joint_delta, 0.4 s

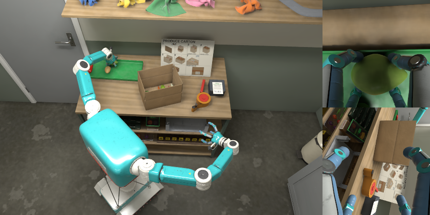R joints 81 77 -84 70 -8 80 128, 520 -319 166, -1 93 -37, 69 28 67, 110, tips 0 -62 123, 62 0 123, 0 62 123, -62 0 124. L joints 94 92 -119 70 -77 47 -8, 487 711 27, 30 28 -91, 95 -9 29, 53, tips 0 33 123, 35 0 122, 0 -33 122, -29 0 122. Torso joints 361. Base. Camera -206 -681 1642, 36 40 -84, 74 -67 0

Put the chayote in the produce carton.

R500499500498500501500501t500500500i500500500m500500500r500500500 L607548532584440641576484t500486496i481500494m500519494r517500494 B500500500
